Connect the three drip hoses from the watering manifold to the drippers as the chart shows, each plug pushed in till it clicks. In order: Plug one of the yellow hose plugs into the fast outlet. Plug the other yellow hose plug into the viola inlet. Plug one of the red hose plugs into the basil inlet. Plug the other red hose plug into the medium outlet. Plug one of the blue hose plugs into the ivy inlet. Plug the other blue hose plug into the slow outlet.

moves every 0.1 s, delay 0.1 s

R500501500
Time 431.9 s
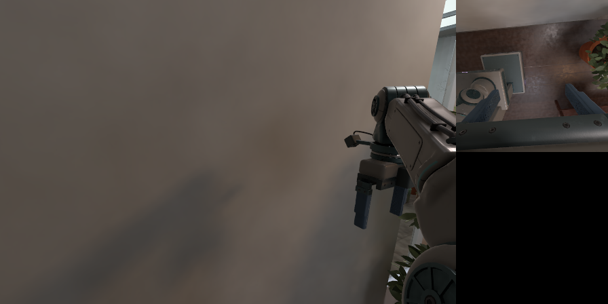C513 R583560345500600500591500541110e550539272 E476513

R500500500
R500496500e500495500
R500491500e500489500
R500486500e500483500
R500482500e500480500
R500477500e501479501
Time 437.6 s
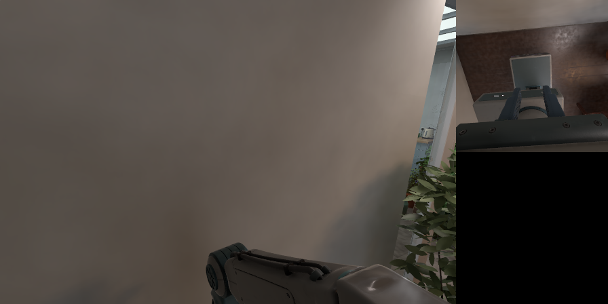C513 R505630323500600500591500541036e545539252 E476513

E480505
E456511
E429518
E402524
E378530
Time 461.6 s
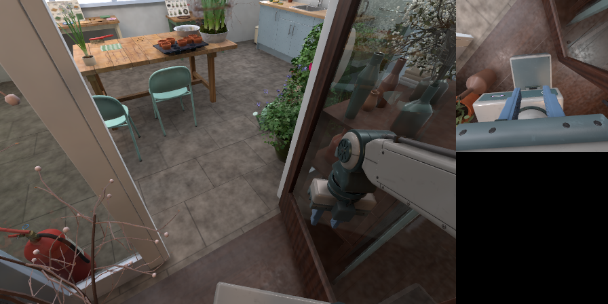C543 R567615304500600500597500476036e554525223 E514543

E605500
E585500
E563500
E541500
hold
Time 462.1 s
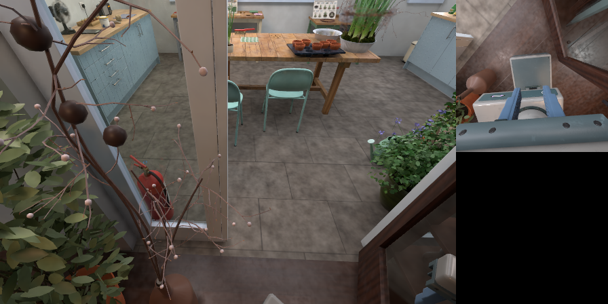C543 R597615263500600500573500432036e547525199 E543543

hold
hold
hold
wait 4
B503500502
B507500504
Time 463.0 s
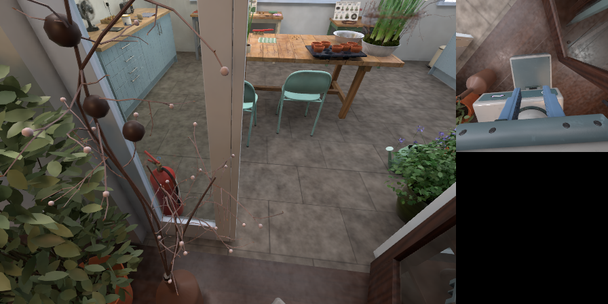C543 R599615259500600500570500428036e545525197 E546543

B511500507
B514500509
B517500511
B520500513
B524500516
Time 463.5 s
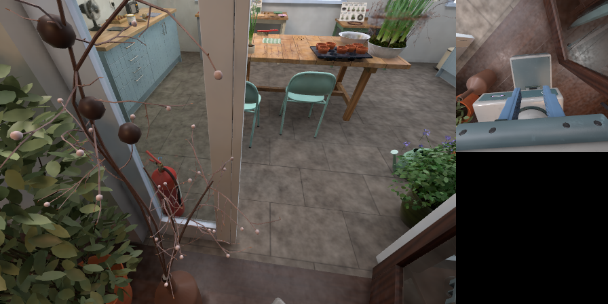C543 R599615259500600500570500428036e545525197 E546543

B528500518
B531501520
B534501522
B537501523
B540501523
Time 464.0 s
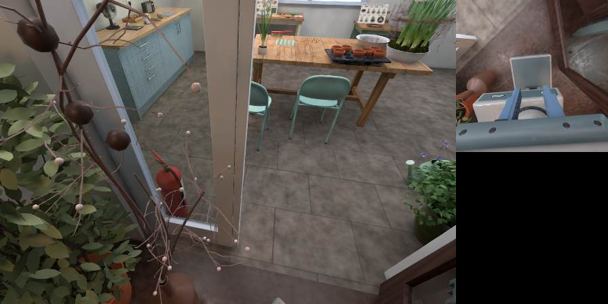C543 R599615259500600500570500428036e545525197 E546543

B543501526
B546501529
B549501531
B551502533
B554502535
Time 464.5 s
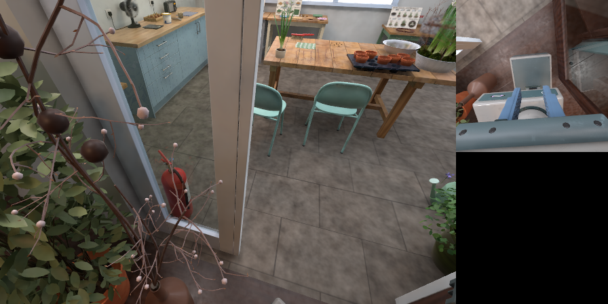C543 R599615259500600500570500428036e547525199 E546543

B556502536
R500501501 B559502536
B561502538
B563502539
B565503541
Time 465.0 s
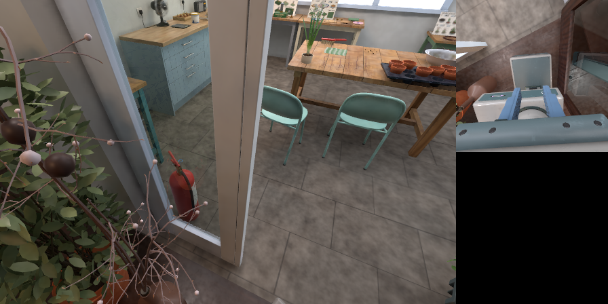C543 R599615259500600500570500428036e545525197 E546543

B567503543
B569503543
B570503543
B572503545
B573503546
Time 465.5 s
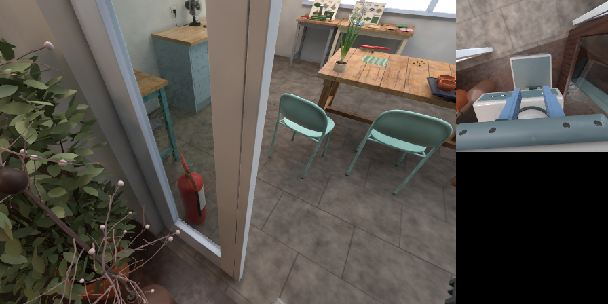C543 R599615259500600500570500428036e545525197 E546543

B574503546
B575504547
B576504548
B577504547
B576504546
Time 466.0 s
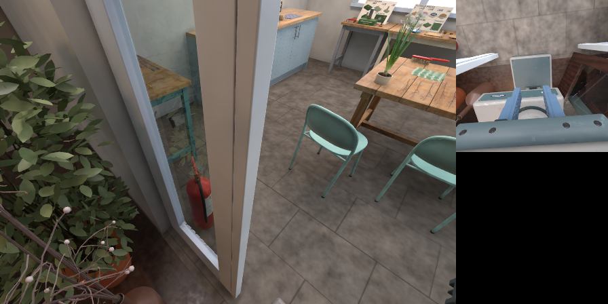C544 R598616258499600500570500428036e543525194 E546543

B576504548
B577504548
B578504547
B577504547
B577504547
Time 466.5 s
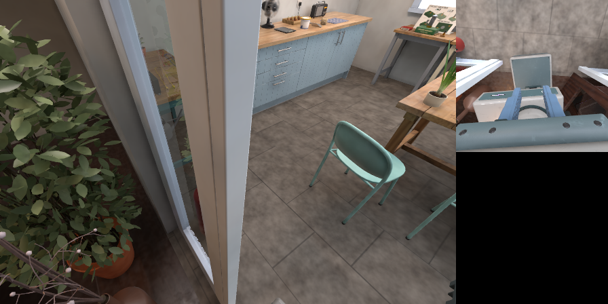C544 R597615257500600500570500428036e546525197 E546543

B576504547
B575504546
B574504546
B574504545
B573503543
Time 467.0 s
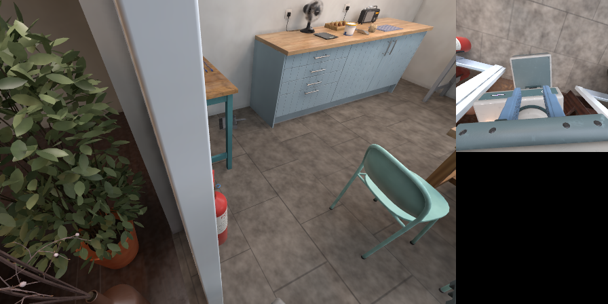C544 R597615258500600500570500428036e543525194 E546543

B571503542
B570503542
B569503541
B567503539
B564502538
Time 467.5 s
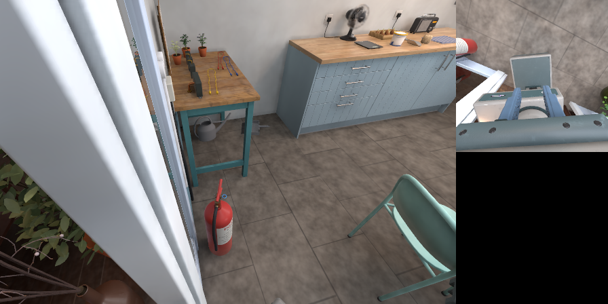C543 R599615259500600500570500428036e545524197 E546543

B562502537
B561502536
B559502536
B556502533
B553502532
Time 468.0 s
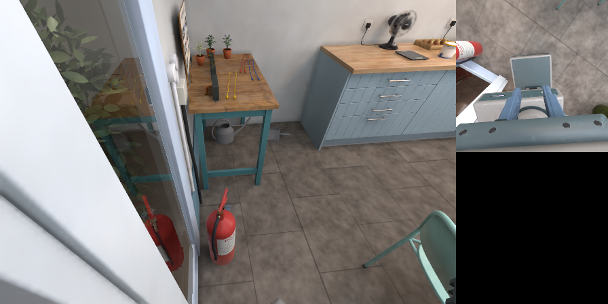C543 R599615259500600500570500428036e545524196 E546543

B551501530
B548501528
B545501527
B542501527
B540501524
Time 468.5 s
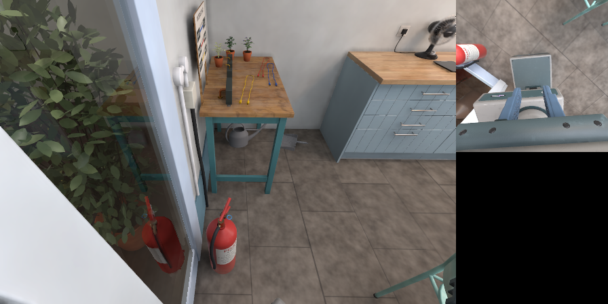C543 R599615259500600500570500428036e547524198 E546543

B537501522
B533500519
B530500517
R500500499 B527500516
B524500516
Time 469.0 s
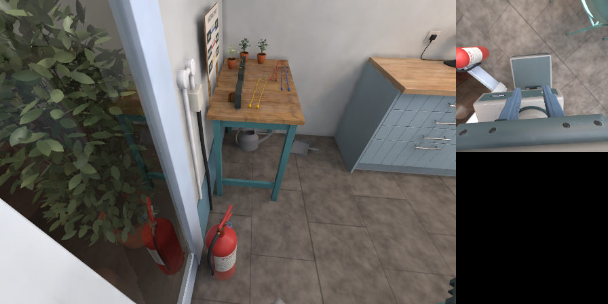C543 R599615259500600500570500428036e545524197 E546543

B520500513
B517500512
B513500510
B510500508
B506500505
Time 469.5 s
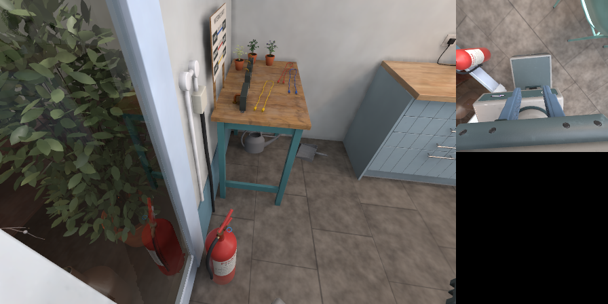C543 R599615258500600500570500428036e545524196 E546543

hold
hold
hold
hold
B500500500
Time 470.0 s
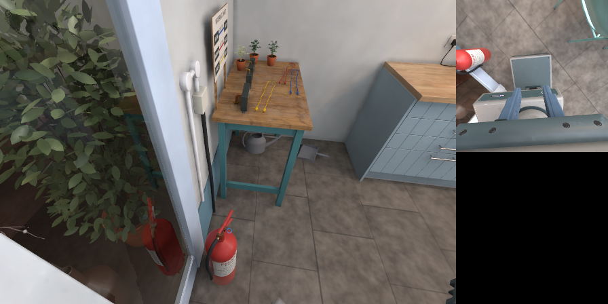C543 R599615259500600500570500428036e545524197 E546543

B501500500
B504500501
B508500502
B511500503
B514500503
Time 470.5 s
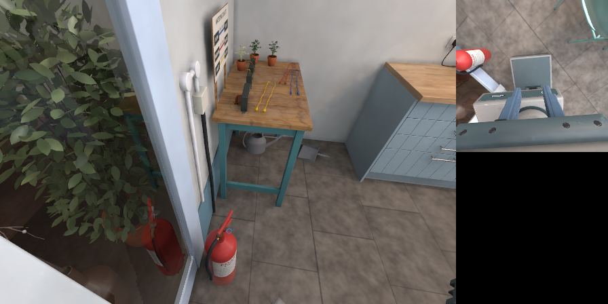C543 R599615259500600500570500428036e545524197 E546543

B518500504
B522500505
B525500506
B527500507
B530500508
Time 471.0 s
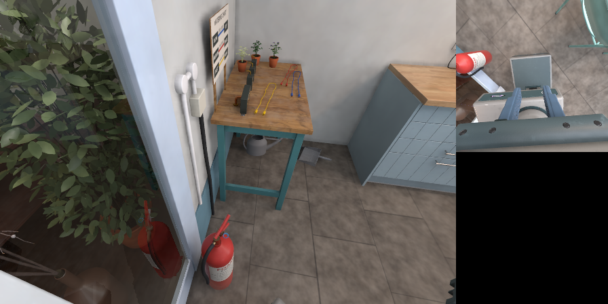C543 R599615259500600500570500428036e545524196 E546543

B534500509
B538500510
B540500511
B543500512
B546501513
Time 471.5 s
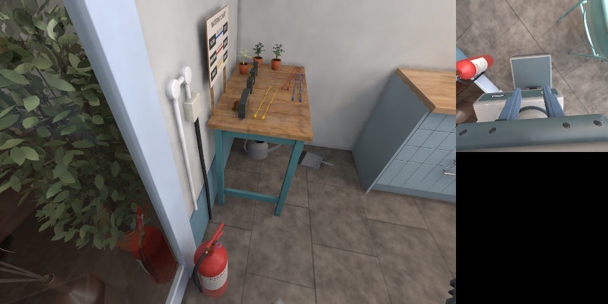C543 R599615259500600500570500428036e547524198 E546543

B549501514
B551501514
B553501513
B556501514
B559501515
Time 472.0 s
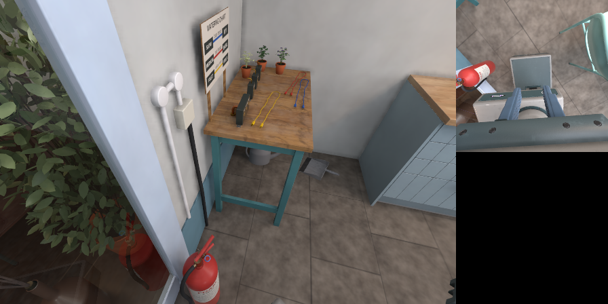C543 R599615259500600500570500428036e545524197 E546543

B561501516
B562501517
B564501517
B567501518
B569501519
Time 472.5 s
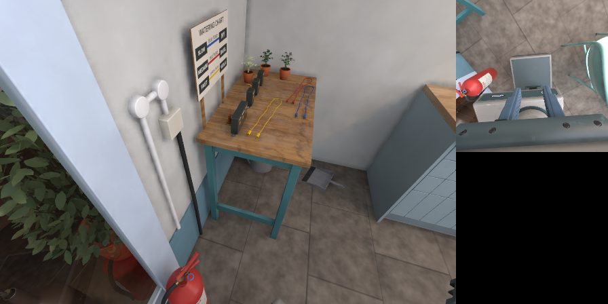C543 R599615259500600500570500428036e545524197 E546543

B570501519
B571501519
B572501520
B573502521
B575502521
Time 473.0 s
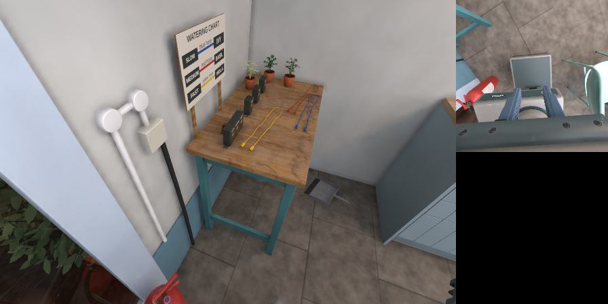C543 R599615259500600500570500428036e545524197 E546543

B576502519
B576501518
B577501520
B577502521
B577502523
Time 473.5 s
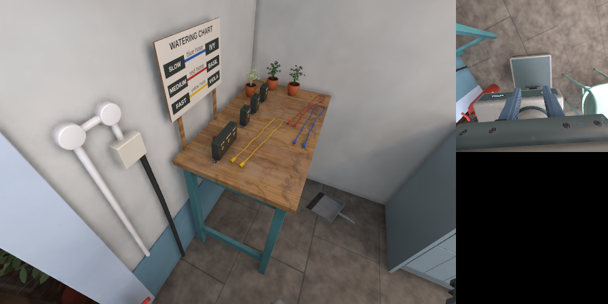C543 R599615259500600500570500428036e545524197 E546543

B577502521
B578502519
B578502520
B577501519
B576501520
